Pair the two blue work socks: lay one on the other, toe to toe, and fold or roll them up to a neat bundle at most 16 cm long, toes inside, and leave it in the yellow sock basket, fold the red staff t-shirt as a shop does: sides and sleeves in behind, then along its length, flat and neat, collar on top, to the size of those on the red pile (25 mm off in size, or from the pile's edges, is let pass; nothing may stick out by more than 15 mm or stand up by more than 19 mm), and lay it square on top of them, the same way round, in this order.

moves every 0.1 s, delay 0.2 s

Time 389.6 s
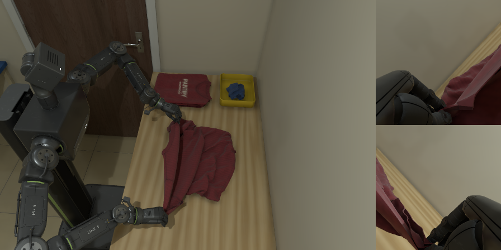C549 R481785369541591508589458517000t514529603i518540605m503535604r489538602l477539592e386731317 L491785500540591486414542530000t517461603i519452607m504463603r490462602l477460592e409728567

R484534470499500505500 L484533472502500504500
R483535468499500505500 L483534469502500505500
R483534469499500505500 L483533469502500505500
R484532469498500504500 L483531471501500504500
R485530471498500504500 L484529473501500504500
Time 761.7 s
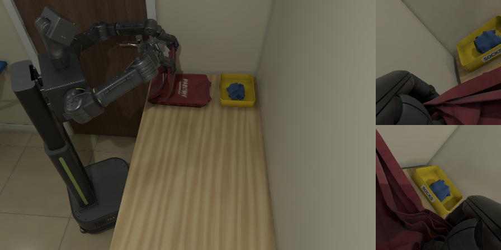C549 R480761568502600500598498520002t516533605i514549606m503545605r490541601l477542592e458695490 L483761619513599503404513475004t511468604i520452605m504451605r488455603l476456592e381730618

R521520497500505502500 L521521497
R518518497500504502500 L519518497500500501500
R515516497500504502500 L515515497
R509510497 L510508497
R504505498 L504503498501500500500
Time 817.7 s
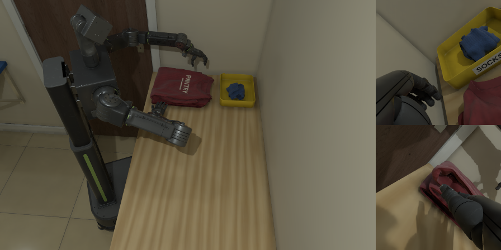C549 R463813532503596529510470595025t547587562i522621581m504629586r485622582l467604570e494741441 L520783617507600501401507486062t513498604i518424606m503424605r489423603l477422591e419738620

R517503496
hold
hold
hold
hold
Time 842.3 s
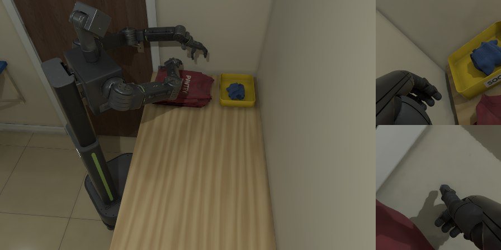C549 R481805629504596527514473595000t547587562i517573605m503574606r489574602l473578591e480749522 L520768615510599502402510483062t513498604i518424606m503424605r489423603l477422591e418734615

R496515493
R498506489
R498499484
R498495481
R498494480
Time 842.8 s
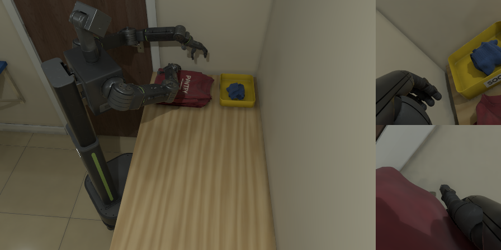C549 R480811626504596527514473595000t547587562i517573605m503574606r489574602l473578591e479753520 L520768615510599502402510483062t513498604i518424606m503424605r489423603l477422591e418734615

R498492482
R498491485
R499492489
R499495499
R501497509e496491512
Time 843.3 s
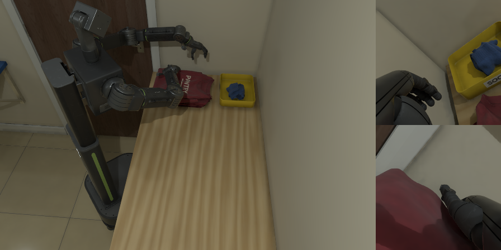C549 R479808620504596527514472595000t547587562i517573605m503574606r489574602l473578591e484755513 L520768615510599502402510483062t513498604i518424606m503424605r489423603l477422591e418734615

R501499517e490489521
R502500520
R509501516
R518503510
R530505503
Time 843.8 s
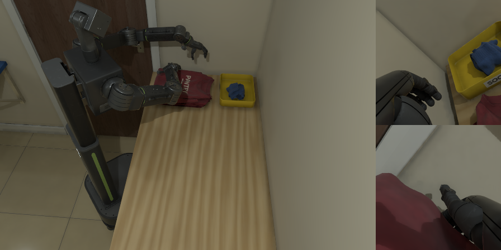C549 R480808626504596527514473595000t547587562i517573605m503574606r489574602l473578591e481752520 L520768615510599502402510483062t513498604i518424606m503424605r489423603l477422591e418734615

R538506501
R538505499501500500500
R532503498
R520501493
R508499489e507504491
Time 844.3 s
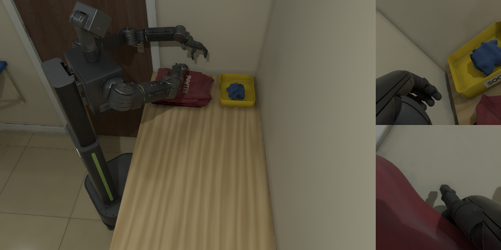C549 R494811628504596527513473595000t547587562i517573605m503574606r489574602l473578591e478748525 L520768615510599502402510483062t513498604i518424606m503424605r489423603l477422591e418734615

R501497483e516507480
R497495480
R497493480
R497491483
R497491486
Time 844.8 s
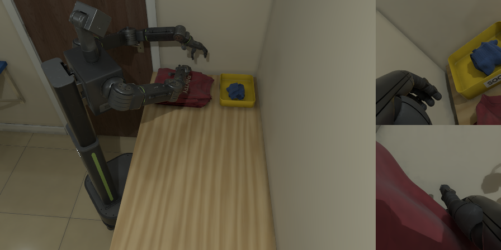C549 R497810621504596527514472595000t547587562i517573605m503574606r489574602l473578591e484750518 L520768615510599502402510483062t513498604i518424606m503424605r489423603l477422591e418734615

R498491491
R499494500
R499497509
R499499515
R500498516
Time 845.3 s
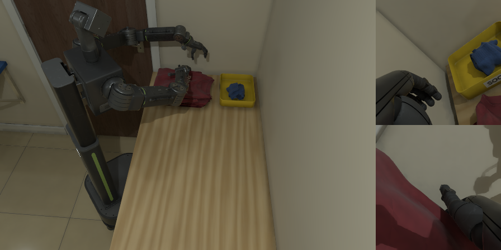C549 R496808620504596528514472595000t547587562i517573605m503574606r489574602l473578591e486750515 L520768615510599502402510483062t513498604i518424606m503424605r489423603l477422591e418734615

R500492512
R500485505
R499476500
R499469498
R499466498
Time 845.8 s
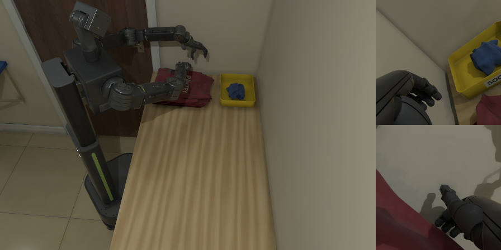C549 R497804625504596527514472595000t547587562i517573605m503574606r489574602l473578591e484747520 L520768615510599502402510483062t513498604i518424606m503424605r489423603l477422591e418734615

R499469498e512484496
R498479498
R499489498
hold
hold
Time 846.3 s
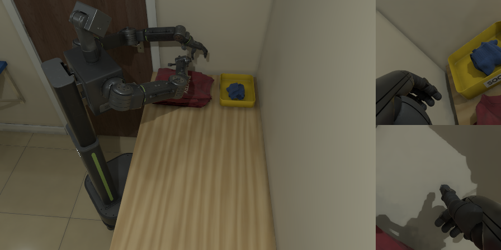C549 R497793625504596527514472595000t547587562i517573605m503574606r489574602l473578591e488742518 L520768615510599502402510483062t513498604i518424606m503424605r489423603l477422591e418734615

hold
R488499501
R477500503
R466501506
R460501507
R458501507
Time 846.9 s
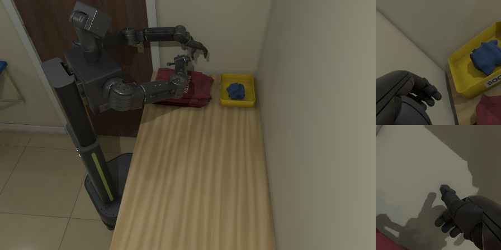C549 R493793626504596527514472595000t547587562i517573605m503574606r489574602l473578591e487743519 L520768615510599502402510483062t513498604i518424606m503424605r489423603l477422591e418734615

R459503506
R463507505497500500500
R466512505493500501500
R471517504491500501500
R476520503491500502500
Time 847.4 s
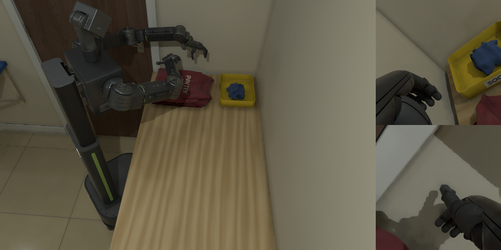C549 R475796629504597524514475596000t547587562i517573605m503574606r489574602l473578591e481746523 L520768615510599502402510483062t513498604i518424606m503424605r489423603l477422591e418734615

R484522500493500501500
R490522499
R495520498
R497516497
R498509495
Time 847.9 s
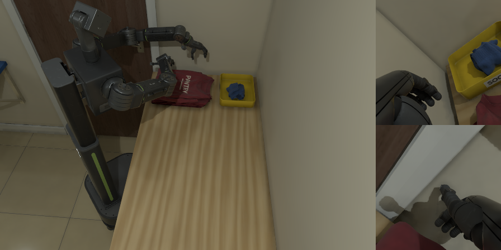C549 R468805630502599515514484598000t547587562i517573605m503574606r489574602l473578591e474748528 L520768615510599502402510483062t513498604i518424606m503424605r489423603l477422591e418734615

R499504492
R499500488e510500492
R499498485
R499498483
R498498483
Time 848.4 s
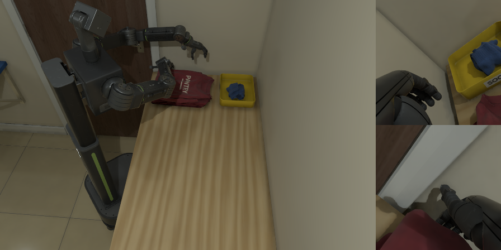C549 R468808628503599516514484598000t547587562i517573605m503574606r489574602l473578591e476750525 L520768615510599502402510483062t513498604i518424606m503424605r489423603l477422591e418734615

R498498483
R498497483
R498496484
R498496484
R499497486
